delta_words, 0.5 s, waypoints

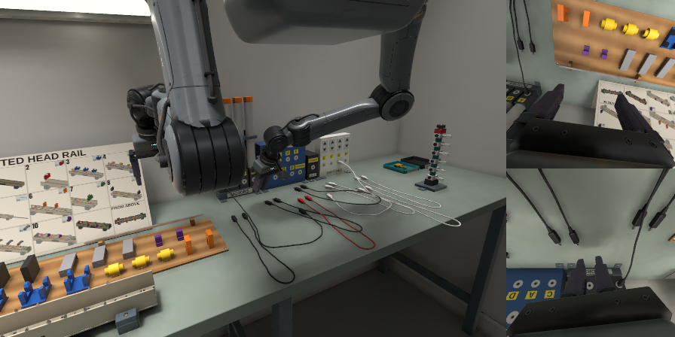R 5 354 872, -28 90 33, -76 0 -66, 20. L -273 225 672, -10 97 23, -91 1 -42, 94. Base. Camera 428, -2 31 95, 100 5 0

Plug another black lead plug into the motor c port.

R right 48 down 10 near 12 ccw 6 L left 1 away 1 tipaway 0 B500500500
